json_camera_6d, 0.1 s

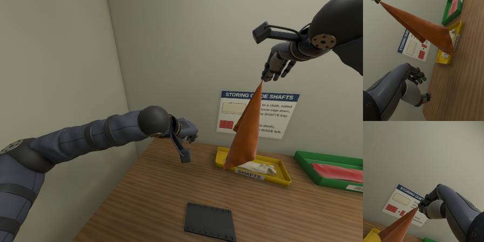R 282 -145 401, 12 50 86, 28 -85 45, 0, tips 14 44 124, 22 52 126, 4 49 125, -12 47 122, -28 49 109. L 13 86 471, -9 61 78, -80 42 -42, 33, tips 15 -23 124, 21 -71 125, 4 -71 125, -12 -72 122, -27 -74 109. Base. Head 0 25. Camera 1400, 0 -91 -42
{"right": {"position": [0.282, -0.145, 0.401], "rotation": [-0.953, -0.186, 0.239, 0.279, -0.846, 0.454], "gripper": 0.000, "thumb": [0.014, 0.044, 0.124], "index": [0.022, 0.052, 0.126], "middle": [0.004, 0.049, 0.125], "ring": [-0.012, 0.047, 0.122], "little": [-0.028, 0.049, 0.109]}, "left": {"position": [0.013, 0.086, 0.471], "rotation": [0.592, 0.666, -0.454, -0.801, 0.423, -0.424], "gripper": 0.033, "thumb": [0.015, -0.023, 0.124], "index": [0.021, -0.071, 0.125], "middle": [0.004, -0.071, 0.125], "ring": [-0.012, -0.072, 0.122], "little": [-0.027, -0.074, 0.109]}, "base": [0.000, 0.000, 0.000], "head": [0.000, 0.436]}

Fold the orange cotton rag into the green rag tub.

{"right": {"position": [0.282, -0.145, 0.401], "rotation": [-0.953, -0.187, 0.239, 0.279, -0.846, 0.454], "gripper": 0.000, "thumb": [0.017, 0.058, 0.118], "index": [0.020, 0.041, 0.122], "middle": [0.004, 0.045, 0.123], "ring": [-0.012, 0.047, 0.122], "little": [-0.027, 0.049, 0.109]}, "left": {"position": [0.013, 0.086, 0.471], "rotation": [0.592, 0.666, -0.454, -0.801, 0.423, -0.424], "gripper": 0.034, "thumb": [0.015, -0.023, 0.125], "index": [0.021, -0.072, 0.125], "middle": [0.004, -0.071, 0.125], "ring": [-0.012, -0.073, 0.122], "little": [-0.027, -0.074, 0.109]}, "base": [0.000, 0.000, 0.000], "head": [0.000, 0.438]}
